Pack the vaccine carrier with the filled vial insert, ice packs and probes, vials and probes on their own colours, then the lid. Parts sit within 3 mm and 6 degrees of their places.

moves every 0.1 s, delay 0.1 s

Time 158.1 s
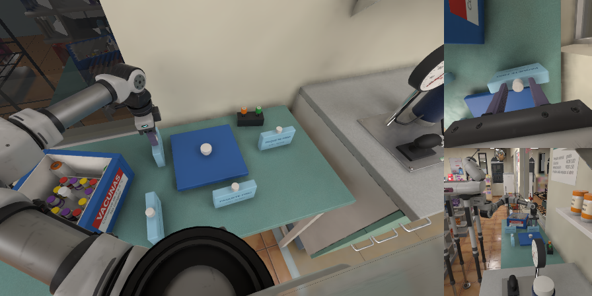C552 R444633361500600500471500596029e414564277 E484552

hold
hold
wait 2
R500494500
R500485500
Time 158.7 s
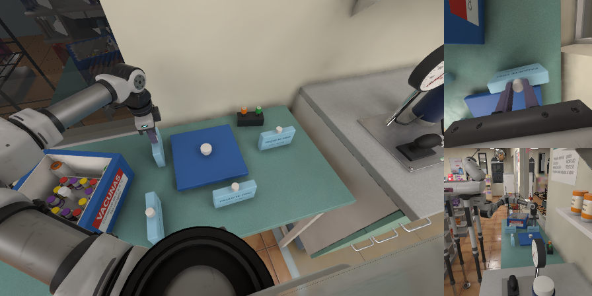C552 R444633361500600500471500596021e414564277 E484552

R500470500
R500458500
R500450500
R500448499
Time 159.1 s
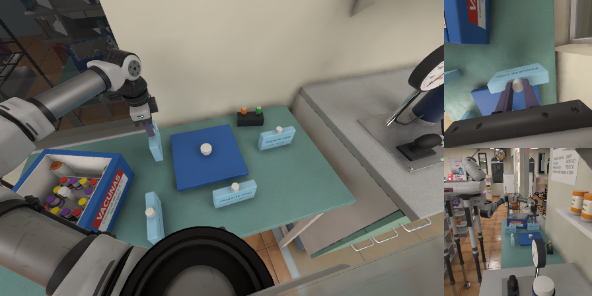C552 R444619361500600500471500596021e415556275 E484552

R498452498500501500500
R494458496
R485471489500502500500
R475484482500504500500
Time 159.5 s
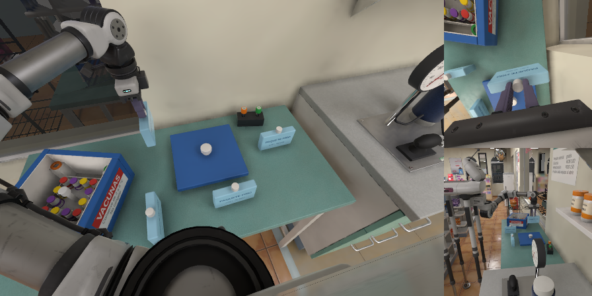C552 R442599360500600500472500596021e417548272 E484552

R464493475500505500500
R458498471500506500500
R454500468500507500500
R453499467500507500500
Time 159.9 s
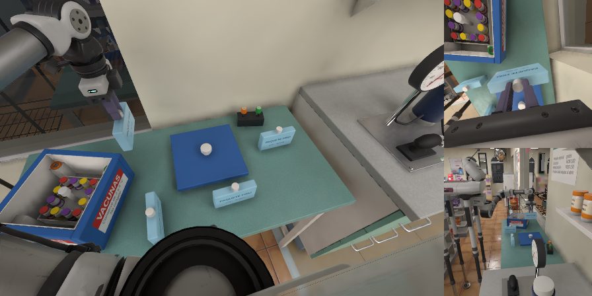C552 R426597349500600500481500598021e413551258 E484552

R453499467500507500500
R454500467500507500500
R454500467500507500500
R453499467500507501500
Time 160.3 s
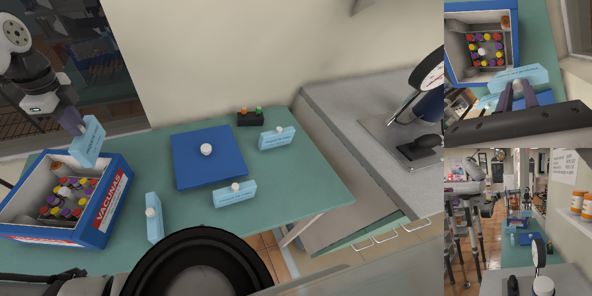C552 R405597334501600500491500600021e411554244 E484552

R453499467500507501500
R454499468500506500500
R457500470500506500500
R462500472500506500500
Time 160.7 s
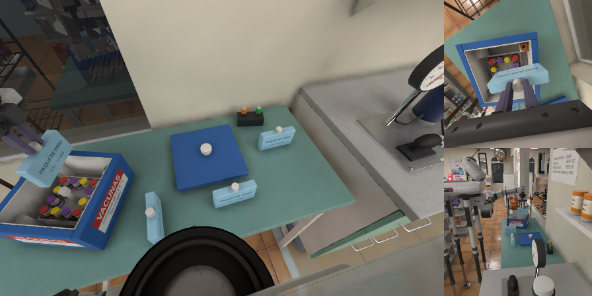C552 R385597320501600500501500600021e412557235 E484552

R472499479500505501500
R482499487
R491501494500501500500
R496503498
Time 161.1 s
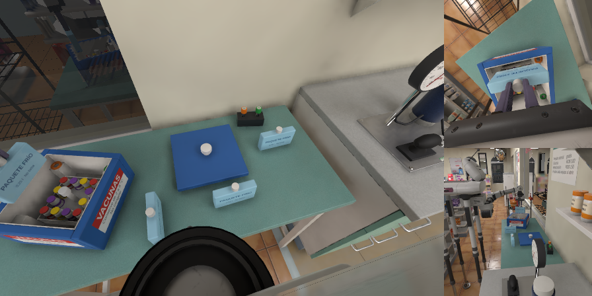C552 R374597312500600500507500600021e412558232 E484552

R499504500
R501503500
R501502500
hold
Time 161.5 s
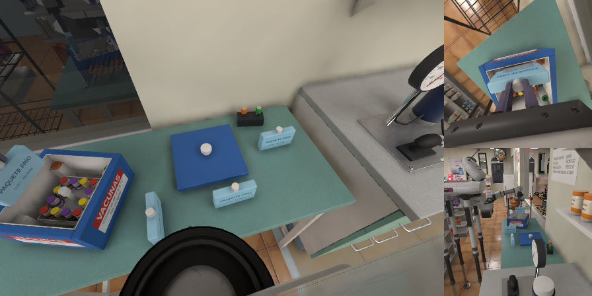C552 R373599312500600500508500600021e412559232 E484552

hold
hold
R500502500
R499506500
R499513500
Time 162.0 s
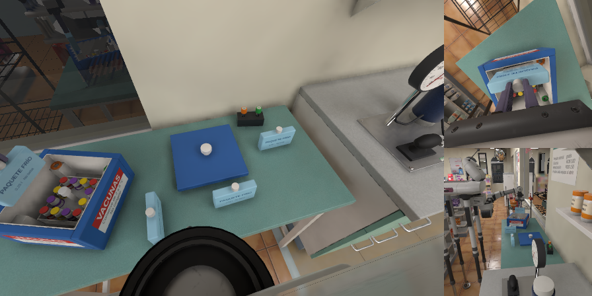C552 R373600312500600500508500600021e411560232 E484552

R500519500
R499522500
R498523500
R498524500
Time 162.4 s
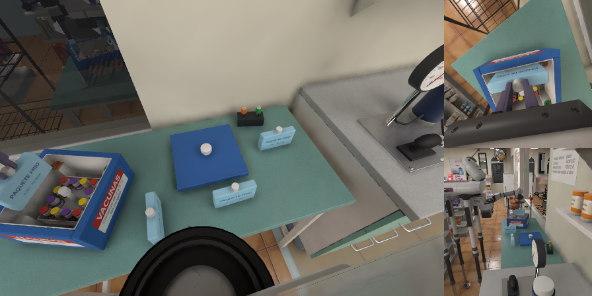C552 R373609312500600500508500600021e411565231 E484552

R498524500
R499524499
R500523500
R500521500
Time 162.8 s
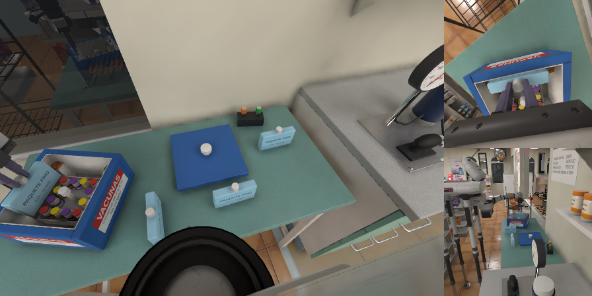C552 R372620312500600500508500600021e410570230 E484552

R501519500
R500513500
R500508500499500501513
R500504500
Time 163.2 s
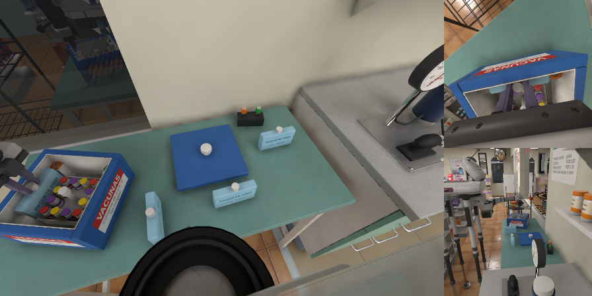C552 R372627312500600500508500600021e410573230 E484552

R501501500500500500500
R500500500
hold
hold
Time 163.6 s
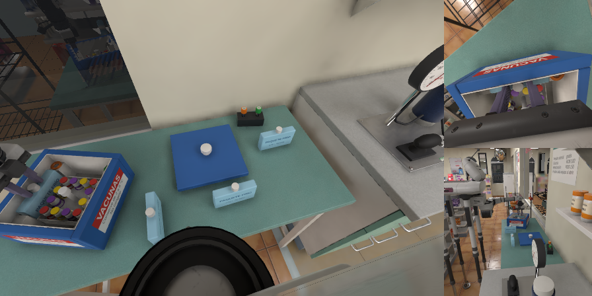C552 R372628312500600500508500600034e410573230 E484552

hold
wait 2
R502493500
R505485501500499500500
R514478504500495500500
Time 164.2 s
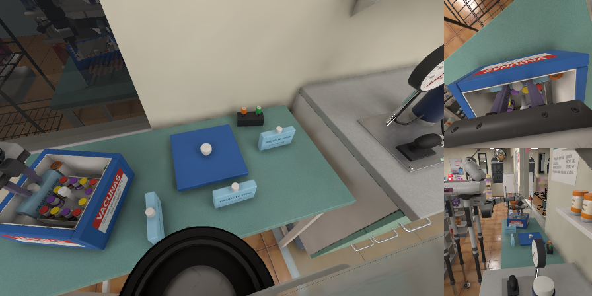C552 R373625312500600500507500600034e410572230 E484552

R525477508500492500500
R539484513500488500500
R551493517500485500500
R558498520500483499500
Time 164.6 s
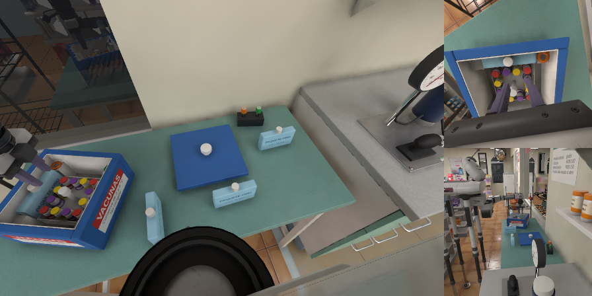C552 R389618317499600500490500599034e411567230 E484552

R560499521500482499500
R561500520500481500500
R561500520500481499500
R561500521500481499500
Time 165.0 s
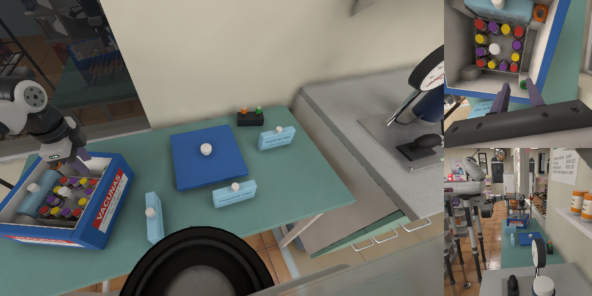C552 R416618326499600500463500593034e410563236 E484552

R561500521500481499500
R561500520500481499500
R560500520500481500500
R561500520500481500500
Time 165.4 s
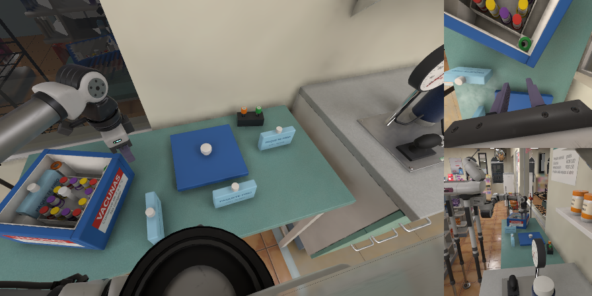C552 R443618335499600500438500579034e410558251 E484552

R561500521500481499512
R561500520500482499500
R561500520500482499500
R561500520500481500500
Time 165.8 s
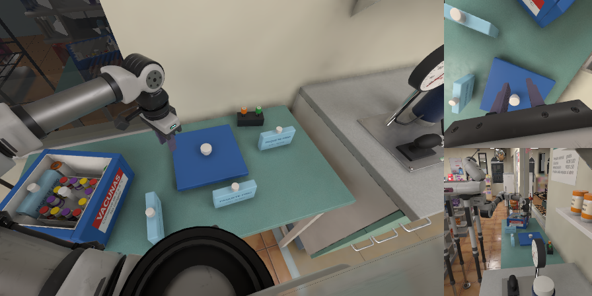C552 R469618344500600499419500559034e415552272 E484552

R561500520500481500500
R560500520501481499500e525499552
R560500520501481499500e526510553
R560500520500481500500e532507552
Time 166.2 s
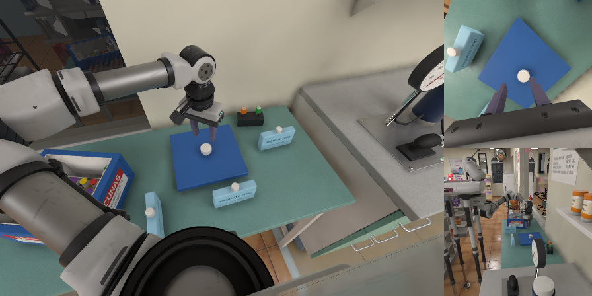C552 R496618352500600500406500533046e426551295 E484552

R561500520500481500500
R561499520500481500500
R561499520500482499500
R561500520501482499500
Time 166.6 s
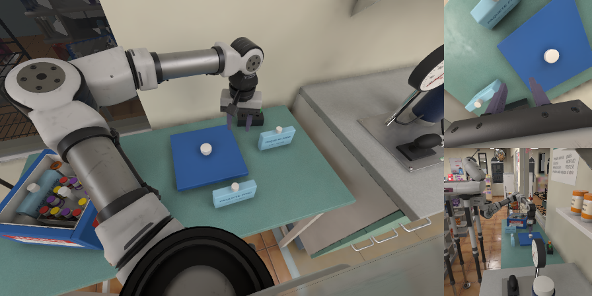C552 R523618361500600499400500506046e446550316 E484552

R560500520501481500500
R556500518500482500500
R550501516500485500500
R538504513501489500500
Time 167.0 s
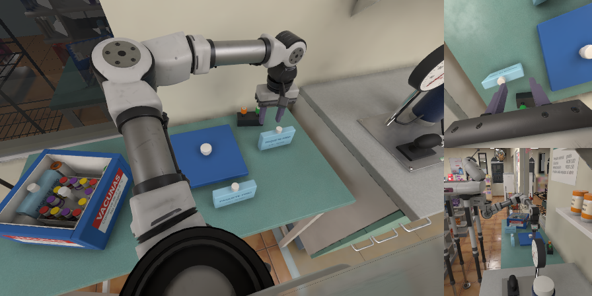C552 R547618369499600499402499480046e468549328 E484552

R525508509501492499500
R512514505
R504519502500499500500
R500515500
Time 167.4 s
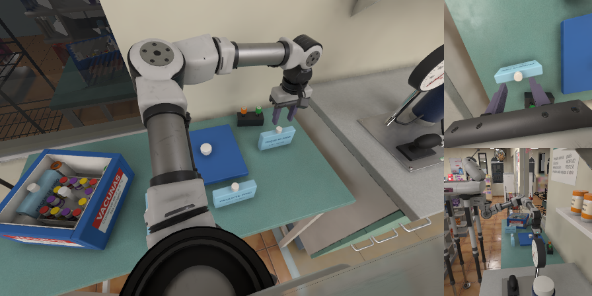C552 R555624372500600500404500472046e475553331 E484552

R500508500
R499503500
hold
hold
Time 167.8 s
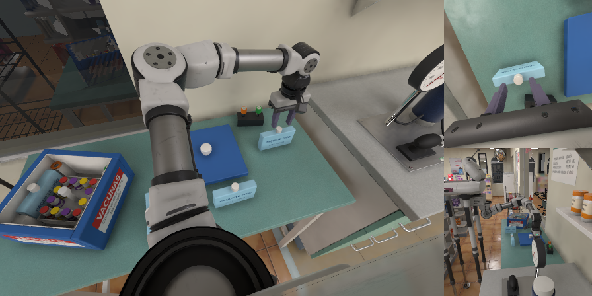C552 R554626372500600500404500472046e474554332 E484552

hold
R499507500
R499514500
R499516500
R500513500500500500463
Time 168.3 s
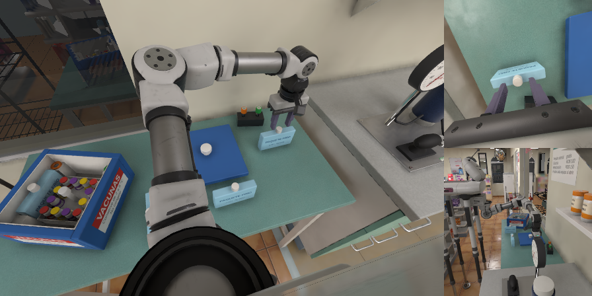C552 R554630372500600500404500472046e474556332 E484552

R500508500
R500504500
hold
hold
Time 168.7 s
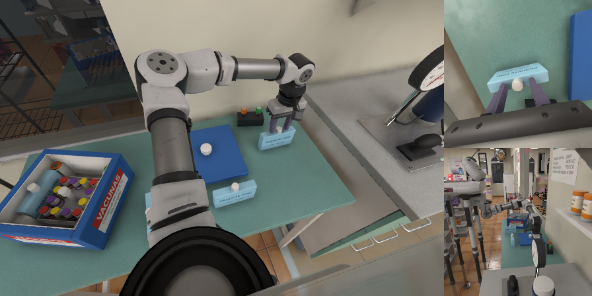C552 R554633372500600500404500472038e474557333 E484552

hold
hold
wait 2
R499494500
R496486499
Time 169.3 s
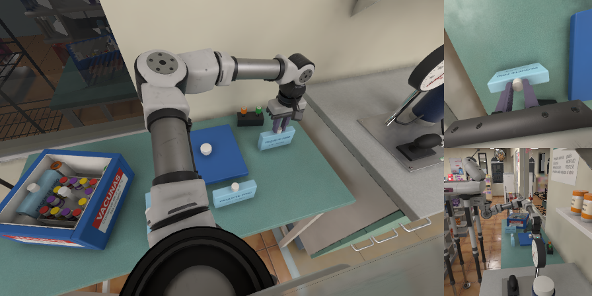C552 R554633372500600500404500472021e474556332 E484552

R488472497
R479459494500501500500
R466452491500502500500e465489483
R456450488500503500500e457494479
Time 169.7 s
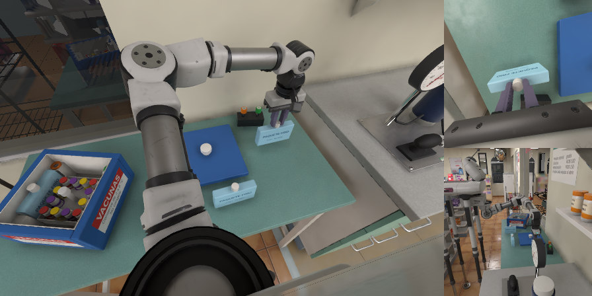C552 R547619370500600500404500473021e465550327 E484552

R449453487500504500500e454494474
R447457486500504500500e456499473
R446469486500503500500e457503471
R445482486499503500500
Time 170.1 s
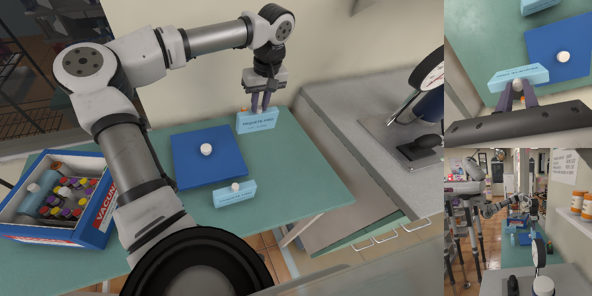C552 R525600364500600501402500479021e446549315 E484552

R445491486499504500500
R446497486500504500500
R446500486500503500500e467500461
R446500486500503500500
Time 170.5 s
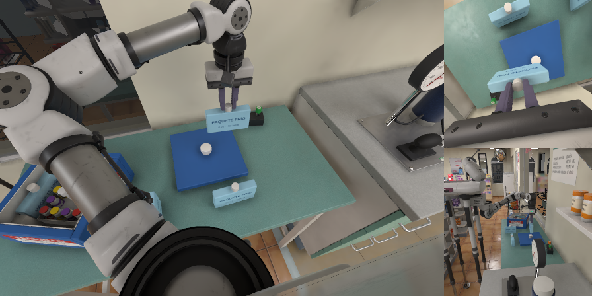C552 R502596358501600500401501484021e429550299 E484552

R446499486500504501500
R447499486500504501500
R447499486500503500500
R446500486499503500500
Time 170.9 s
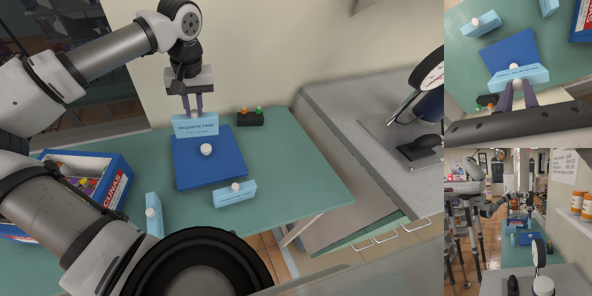C552 R478597352500600501401500489021e418554282 E484552

R446500486500504500500
R447499486500504500500e488502461
R447499486500503500500e493492460
R447499486500503501500
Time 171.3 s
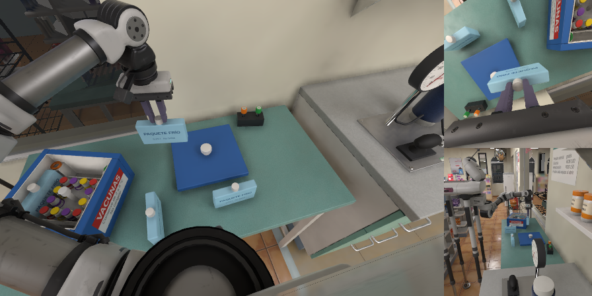C552 R454597346501600500400501495021e413555264 E484552

R447499486500503501500
R446500486500503500500
R447500486500504500500e498501474
R447499485500504500500
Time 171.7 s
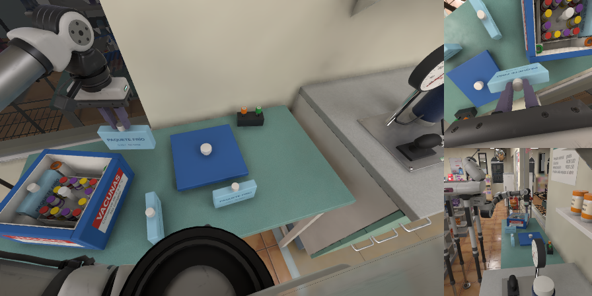C552 R431597339501600500400501500021e411557252 E484552

R447498486500503500500
R448499486500503500500e502493483
R452500488500503501500e504487486
R458499489500503501500
